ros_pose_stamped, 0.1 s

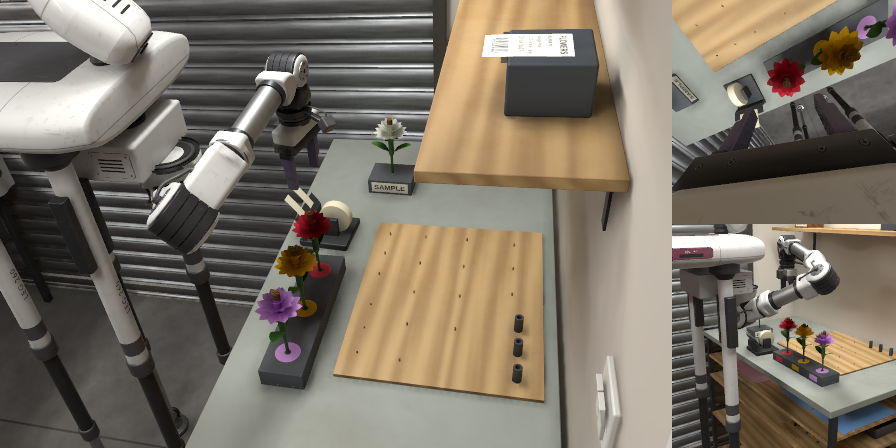R 498 69 307, 0 0 -100, -20 -98 0, 80. Base. Camera 910 -976 997, -26 76 -60, 96 25 -10
pose: {position: {x: 0.4978, y: 0.0694, z: 0.3066}, orientation: {x: -0.995, y: 0.102, z: -0.002, w: 0.001}}
gripper: {position: 0.0799}
base: {forward: 0.0000, left: 0.0000, turn_left: 0.000}

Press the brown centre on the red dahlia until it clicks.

finished: true
